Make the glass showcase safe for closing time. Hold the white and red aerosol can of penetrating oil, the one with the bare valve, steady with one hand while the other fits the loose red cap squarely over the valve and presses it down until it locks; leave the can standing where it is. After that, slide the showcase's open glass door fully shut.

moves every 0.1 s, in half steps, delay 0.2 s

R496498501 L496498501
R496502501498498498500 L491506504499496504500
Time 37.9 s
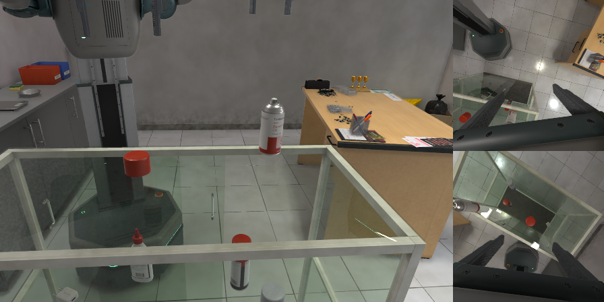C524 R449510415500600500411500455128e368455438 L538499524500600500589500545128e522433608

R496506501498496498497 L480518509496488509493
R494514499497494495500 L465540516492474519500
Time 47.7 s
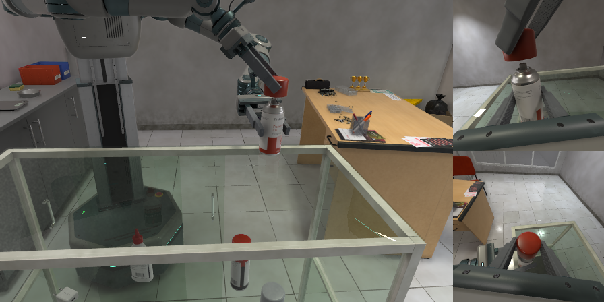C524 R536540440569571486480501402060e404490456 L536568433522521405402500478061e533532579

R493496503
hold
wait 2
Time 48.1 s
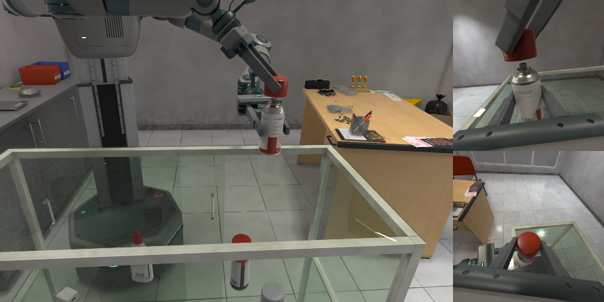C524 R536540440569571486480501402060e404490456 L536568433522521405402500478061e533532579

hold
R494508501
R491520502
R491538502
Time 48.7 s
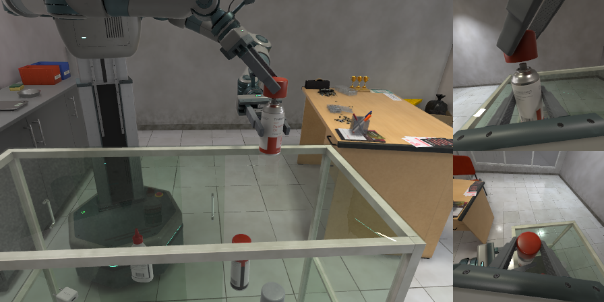C524 R536542440569571486480501402060e403492456 L536568433522521405402500478061e533532579

R496536501
R496522501
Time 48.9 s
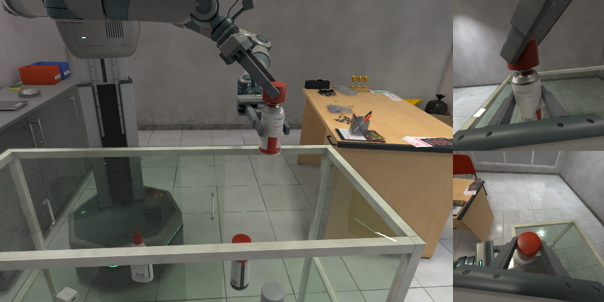C524 R536545440569571486480501402060e403493456 L536568433522521405402500478061e533532579

R495510503498500500516
hold
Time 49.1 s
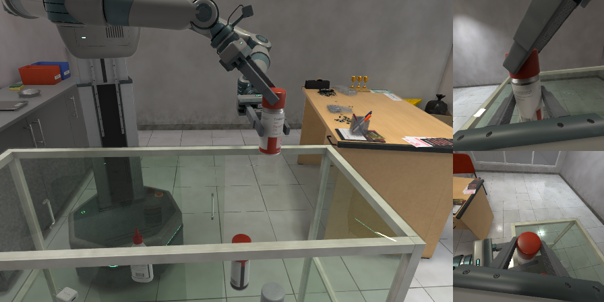C524 R536549440570571486480501402060e403495456 L536568433522521405402500478061e533532579

hold
hold
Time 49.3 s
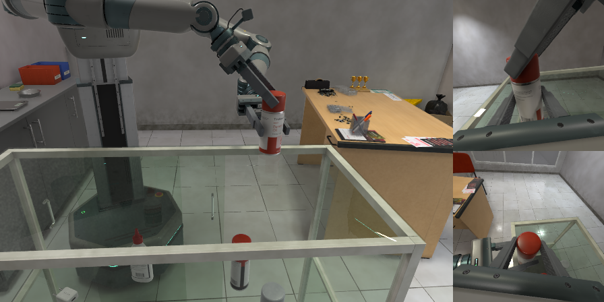C524 R536550440570571486480500402076e403496456 L536569433522521405402500478061e533532579

R496492501
R496474501
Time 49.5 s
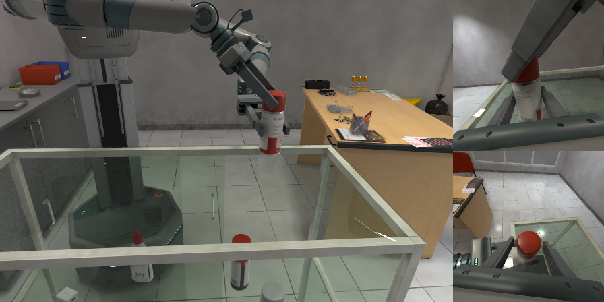C524 R536550440570570486480500402076e403496456 L536569433522521405402500478061e533532579

R494450501
R493434503
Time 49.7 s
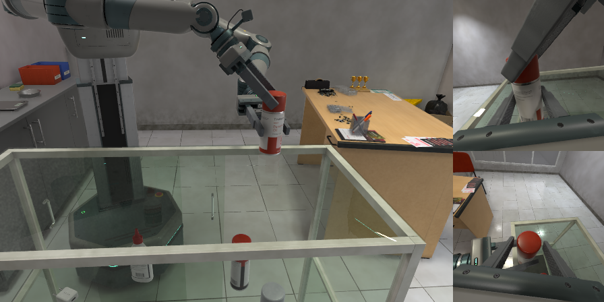C524 R536549440570570486480500402076e403495456 L536569433522521405402500478061e533532579

R493430503
R493448503
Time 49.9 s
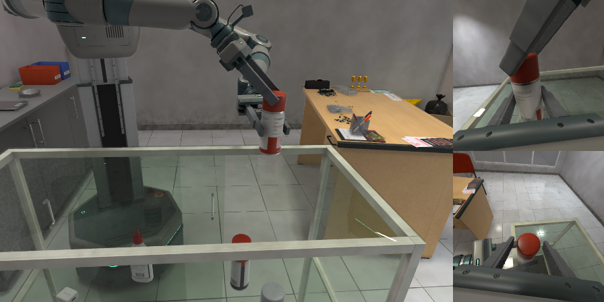C524 R535545440570570486480500402076e403492455 L536569433522521405402500478061e533532579

R494468501
hold
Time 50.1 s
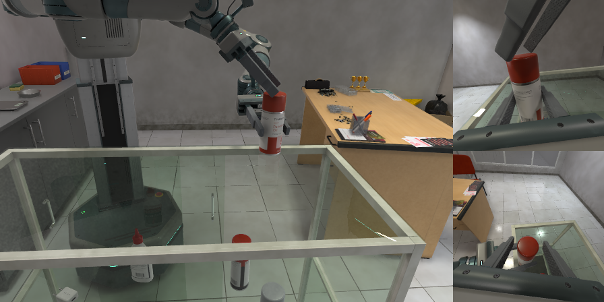C524 R535541440570570486480500402076e403491455 L536568433522521405402500478061e533532579

hold
hold
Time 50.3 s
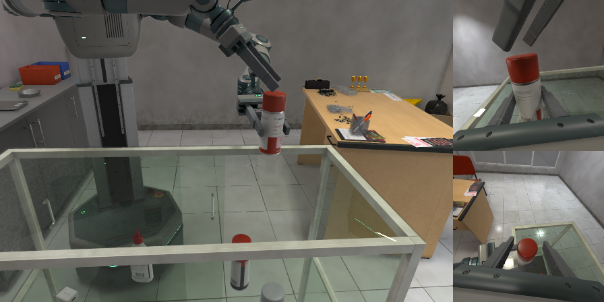C524 R535539440569571486480500402076e403489455 L536569433522521405402500478061e533532579

R496496501500500500460
R495496503500500500460
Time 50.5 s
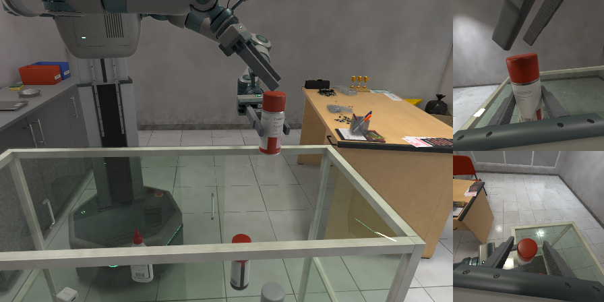C524 R535539440569571486480500402076e403489455 L536569433522521405402500478061e533532579

R495496503500500500460
R497496504500500500479
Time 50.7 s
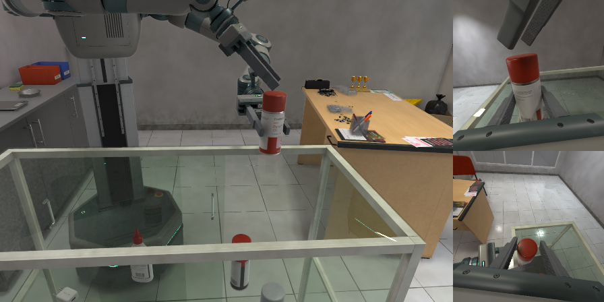C524 R535538440569571486480500402036e403489455 L536569433522521405402500478061e533532579

hold
hold
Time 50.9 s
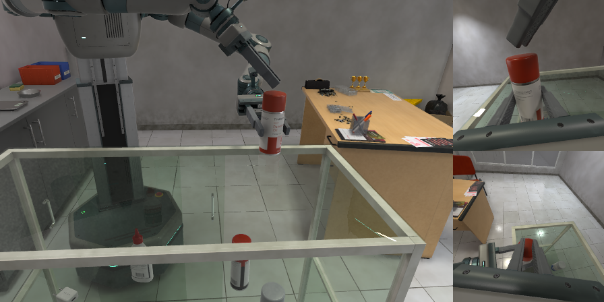C524 R535538440569571486480500402015e403489455 L536568433522521405402500478061e533532579

R496504501
R496516501
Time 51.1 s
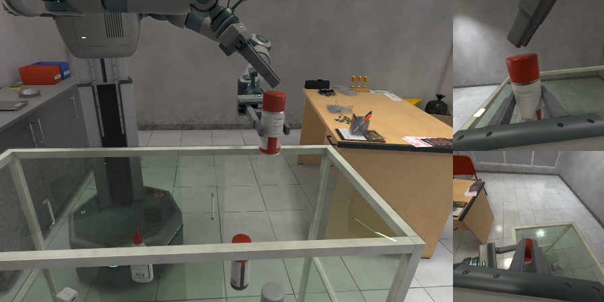C524 R535538440569571486480500402015e403489455 L536568433522521405402500478061e533532579

R496530501
R496538501
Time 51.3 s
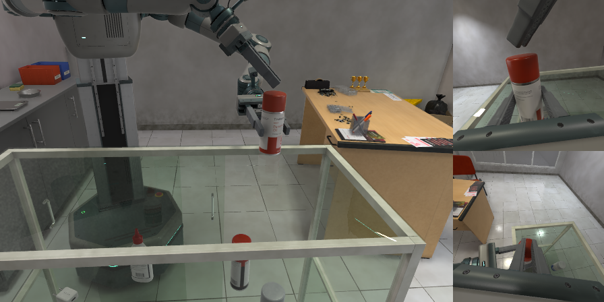C524 R535539440569571486480500402015e403489455 L536568433522521405402500478061e533532579

R496544501
R494546501
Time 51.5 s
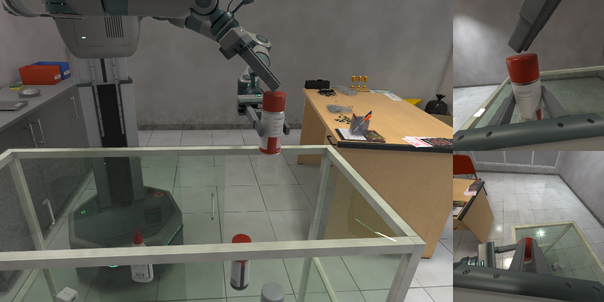C524 R535542440570571486480500402015e403491455 L536569433522521405402500478061e533532579

R494558501
R494572499
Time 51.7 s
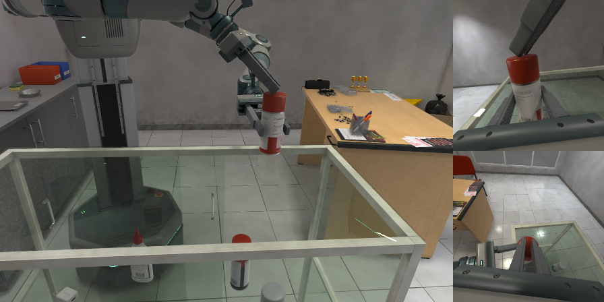C524 R535542440571569486480500402015e402492455 L536568434522521405402500478061e532532579

R494578499
hold
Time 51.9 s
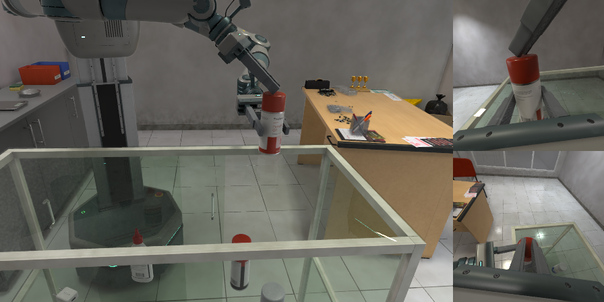C524 R535542440572567485480500402015e402492454 L535568434522521405402500478061e532532579

R494570499
R496556499
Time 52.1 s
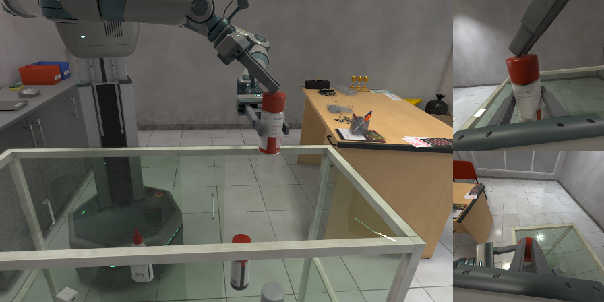C524 R535542440574566485481500402015e402493454 L535568434522521405402500478061e532533579

R496536499
R496510499
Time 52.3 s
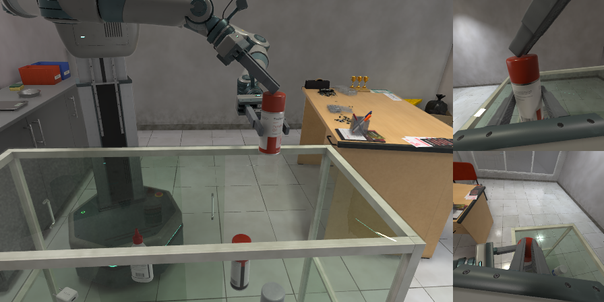C524 R535542440574566485481500402015e401493454 L535568434522521405402500478061e532533579

R496492501
R494476501
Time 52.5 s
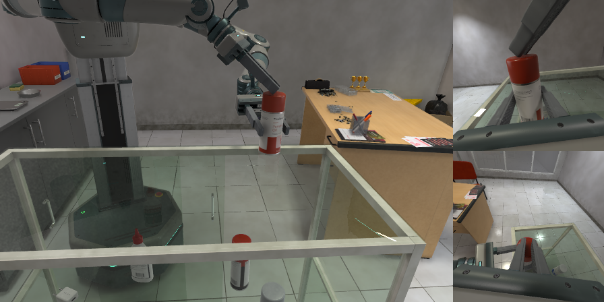C524 R535542440573567485481500402015e402493454 L535568434522521405402500478061e532532579

R493470503
R493468503
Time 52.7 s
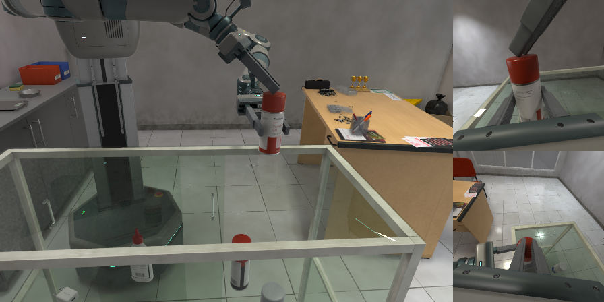C524 R536542440570570486480500402015e403491455 L536568433522521405402500478061e533532579

R493478505500500500500
R493490503
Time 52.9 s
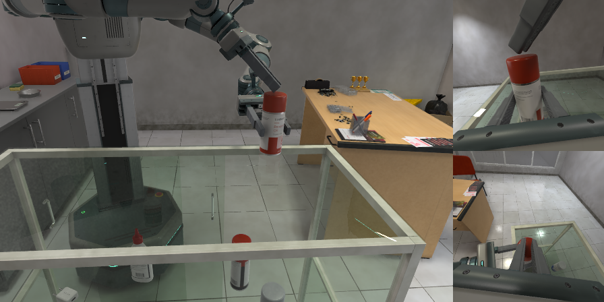C524 R536539439570570486480500402015e403489455 L536568433522521405402500478061e533532579

hold
hold
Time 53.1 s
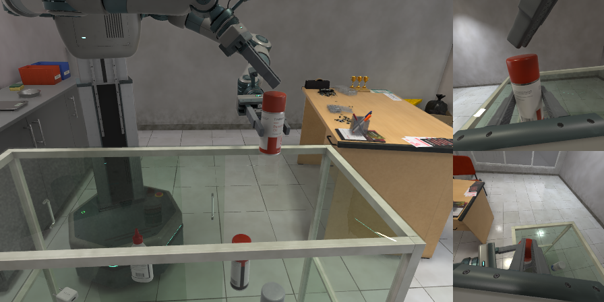C524 R535538440570570486480500402015e403489455 L536568433522521405402500478061e533532579

R483486505500500500509 L498496502500500498526
R466470508500500500529
R443444512
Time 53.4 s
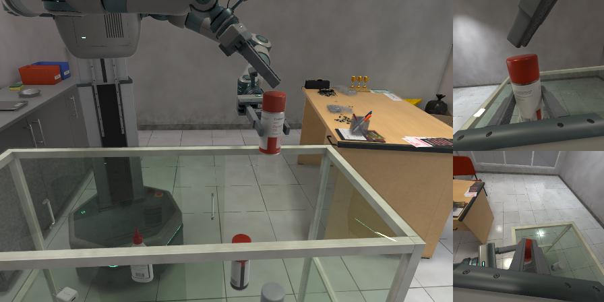C524 R535538440570570486480500402015e402489455 L536568433522521405402500478061e533532579

R424424516500500500518 L495498503
R409412518 L493494517
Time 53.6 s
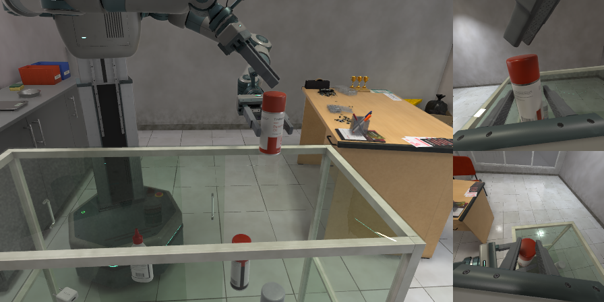C524 R533536440570570486480500402044e399486452 L536568433522521405402501478087e533532579

R407408519500500500508 L489490539
R419420518 L480484574
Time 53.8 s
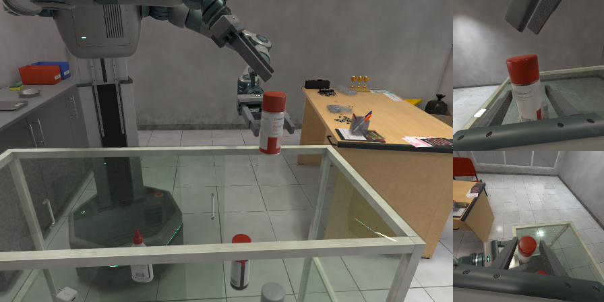C524 R527530441570570486480500402062e393481447 L536568434522521405402501478087e533532580

R438438515 L467480600500500500483
R461462511 L441484611504500501500
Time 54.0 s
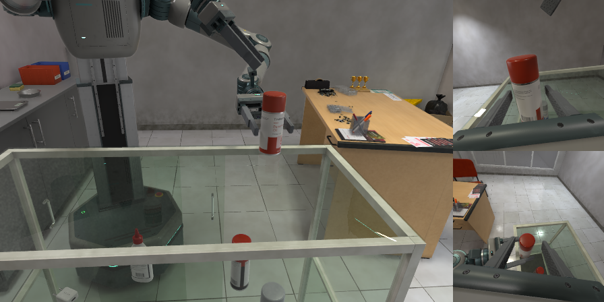C524 R520523442570570485480500402070e387476443 L535568436522521405402501478087e533530584

L413496606509500504468
L388516591515500505500
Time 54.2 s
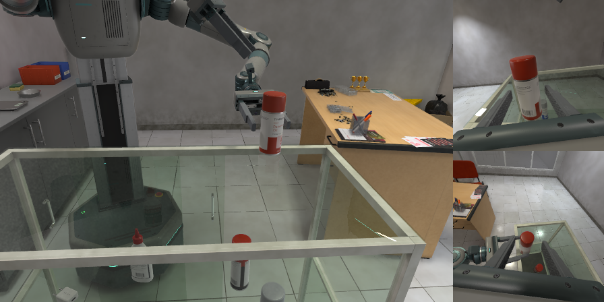C524 R516519443570570485480500402070e383473441 L533566445522521405403501478070e534528591

L374542575520498504495
L382578554520498504500e490530490
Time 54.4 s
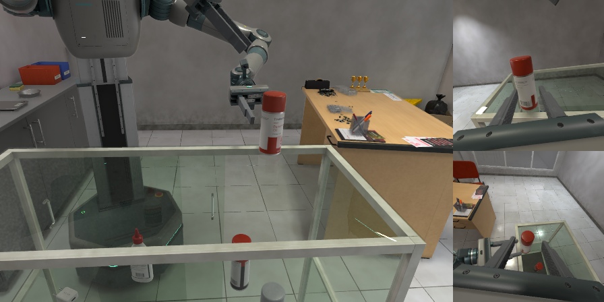C524 R514517444570570486480500402070e383473441 L526566453522524405403500478051e535526596

R496498501 L400612536518498503500e482554474
L423636522516498503500
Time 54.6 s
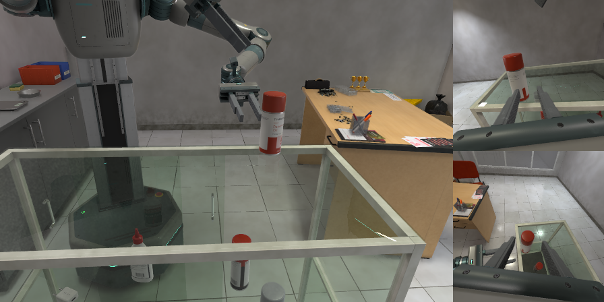C524 R514517444570570486480500402070e383473441 L517569459522529407403500477046e534527596

L436650515515500505500
L445654510515500505500
